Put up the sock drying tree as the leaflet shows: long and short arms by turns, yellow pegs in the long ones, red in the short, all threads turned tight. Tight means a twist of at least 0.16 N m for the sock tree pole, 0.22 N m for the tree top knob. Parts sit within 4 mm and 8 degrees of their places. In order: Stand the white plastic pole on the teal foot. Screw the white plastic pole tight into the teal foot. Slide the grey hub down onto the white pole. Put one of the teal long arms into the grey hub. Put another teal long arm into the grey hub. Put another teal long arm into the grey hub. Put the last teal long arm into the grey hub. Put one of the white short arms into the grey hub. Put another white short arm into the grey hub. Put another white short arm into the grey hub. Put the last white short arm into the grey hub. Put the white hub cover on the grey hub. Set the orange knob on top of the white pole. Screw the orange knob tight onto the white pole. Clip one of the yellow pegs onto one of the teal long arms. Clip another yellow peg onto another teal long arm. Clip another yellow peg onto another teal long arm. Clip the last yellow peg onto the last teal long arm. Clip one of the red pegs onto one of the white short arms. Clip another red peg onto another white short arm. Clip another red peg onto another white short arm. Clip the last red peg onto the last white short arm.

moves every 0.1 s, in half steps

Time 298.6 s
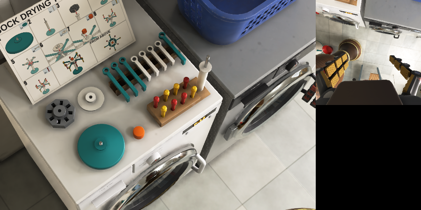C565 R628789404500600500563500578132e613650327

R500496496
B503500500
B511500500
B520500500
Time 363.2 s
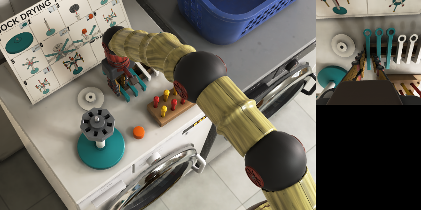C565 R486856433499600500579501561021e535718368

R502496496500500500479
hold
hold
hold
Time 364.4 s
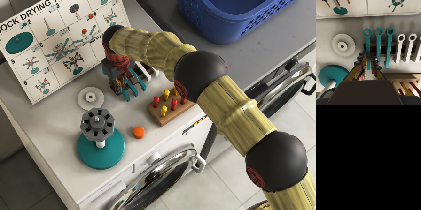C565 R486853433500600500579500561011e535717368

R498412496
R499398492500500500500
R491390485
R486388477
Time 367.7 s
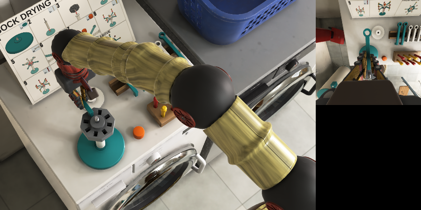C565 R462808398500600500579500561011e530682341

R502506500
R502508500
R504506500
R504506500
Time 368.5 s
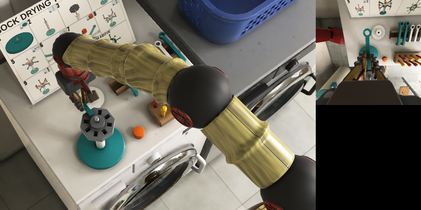C565 R461811398500600500579500561011e529684341

hold
hold
R504498500500500500511
hold
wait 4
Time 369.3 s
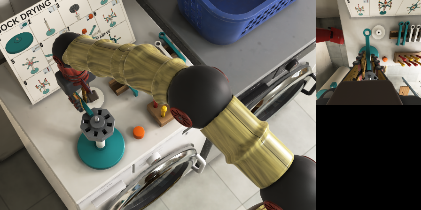C565 R461811399500600500579500561021e529684341

hold
hold
R504484500
R504466500
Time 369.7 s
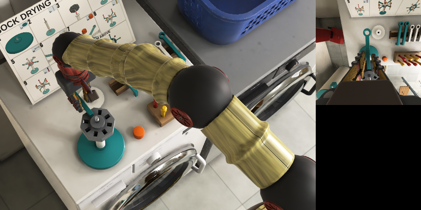C565 R462810399500600500579500561022e529684341

R515456515
R533464536
R554488562
R568518583
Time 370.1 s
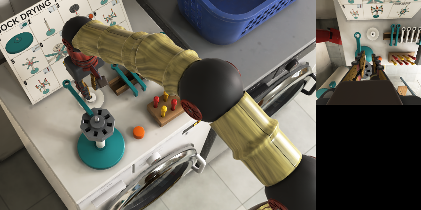C565 R467805405500600500579500561022e534681344

R574548589
R570572583
R561586573
R556594562
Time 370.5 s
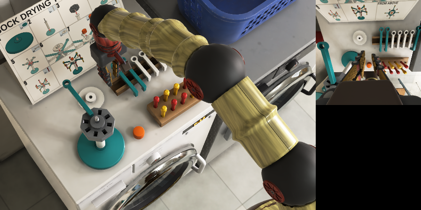C565 R482821425500600499579501561022e537691356

R550600556
R548604552
R543596545
R532578534
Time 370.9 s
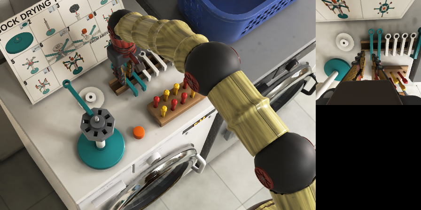C565 R492842436500600499579500561022e539706367

R519554521
R510534507
R504516500
hold
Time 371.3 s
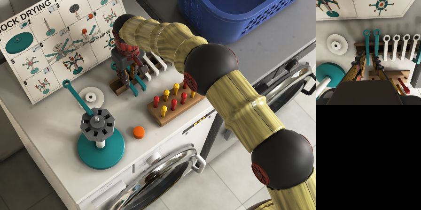C565 R494849438500600500579500561022e539713370

hold
hold
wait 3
R498496494
hold
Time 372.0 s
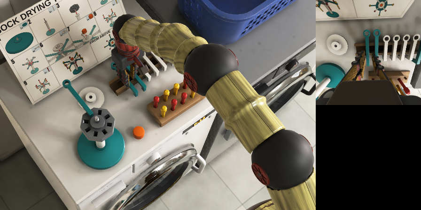C565 R494849438500600500579500561022e539713370

R498496494
hold
hold
R500512496
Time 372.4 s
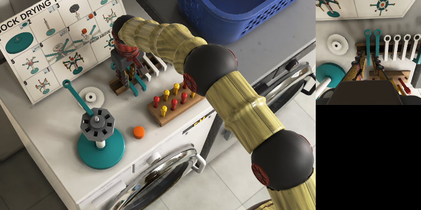C565 R493849438500600500579500561022e539713370

R500526496
R502530496
R500520498
R500508498
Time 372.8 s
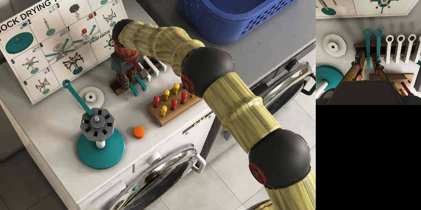C565 R493855438500600500579500561022e538718371

hold
hold
R502496496500500500478
hold
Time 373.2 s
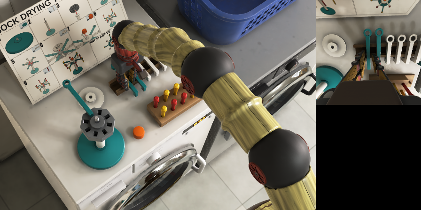C565 R493855438500600500579500561022e538718371

hold
hold
hold
hold
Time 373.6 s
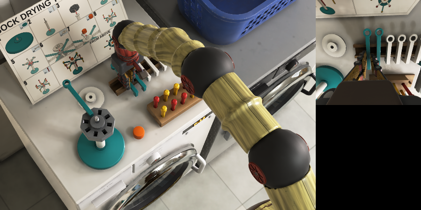C565 R493856438500600500579500561012e538718371

hold
hold
hold
hold
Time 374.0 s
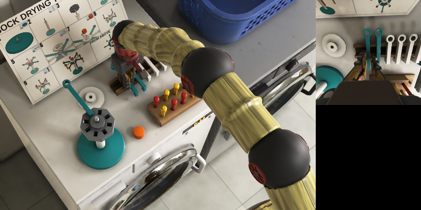C565 R493856438500600500579500561011e538718371

R500474498
R500448498
R498416496500498502500
R501402490500494500500
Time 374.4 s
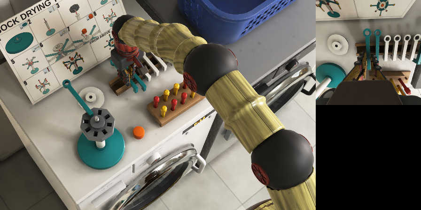C565 R493847438499600500579500562011e540711369

R499392486500486500500
R498394478498476498500
R496392468498462498500
R495392456498446500500
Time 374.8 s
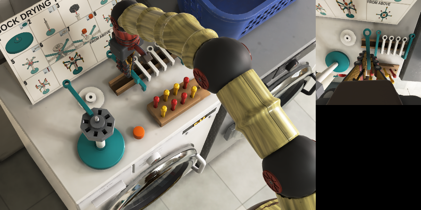C565 R493825434500600500567500574011e542695363

R492396439498424500500
R491404425498406500500
R490418419500398498500
R488430417498396498500
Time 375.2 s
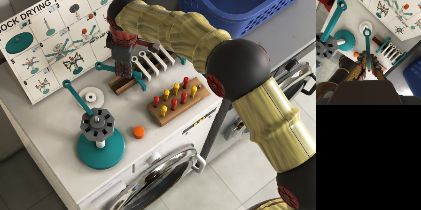C565 R491806420499600501512499599011e546678350

R488444417498394498500
R490452417498394500500
R492462417498394500500
R492468417498394500500
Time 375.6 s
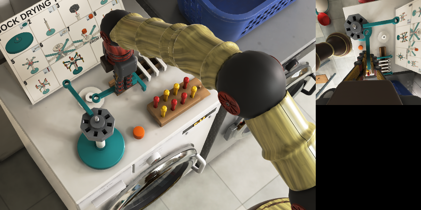C565 R489796404500600501441499581011e548668338

R490478419498394500500
R490486419498394500500
R492496417498394500500
R492502419498396500500
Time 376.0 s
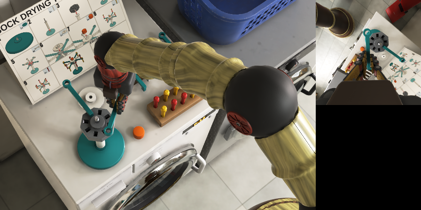C565 R487794387500600500401500517011e549662329

R494510421498398500500
R493520423498400500500
R494534437498418500500
R497540456498442500500
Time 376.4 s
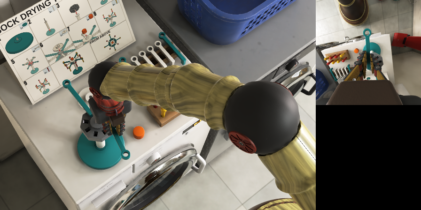C565 R485798371501600500413501450011e547661322

R502536478498470500500
R503524492500488502500
R504510500
hold
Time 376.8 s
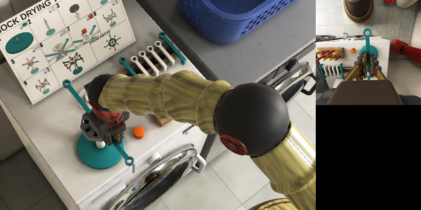C565 R484805368501600500421500438011e545663323

hold
hold
hold
hold
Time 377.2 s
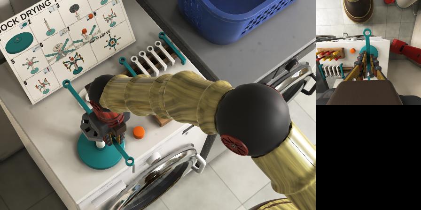C565 R484805368500600500421500439011e545663323

R504496502
R506496504
hold
hold
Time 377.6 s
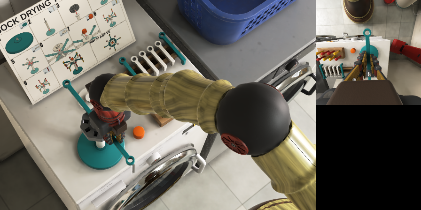C565 R485805369500600500421500439011e545663323

R502498500
hold
hold
R504502500
R504506500
